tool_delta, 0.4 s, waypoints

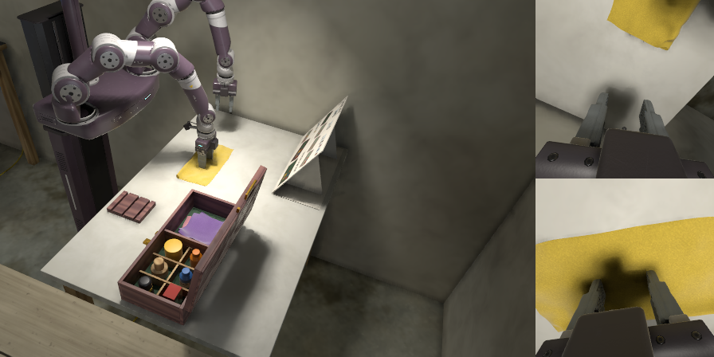R -140 1046 1279, 1 100 0, -32 0 -95, 58. L -87 918 1486, 0 100 0, -100 0 1, 44. Base. Camera 1060, 7 66 75, 99 -11 0

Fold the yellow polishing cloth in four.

R500500502500500500497 L500500500 B500500500
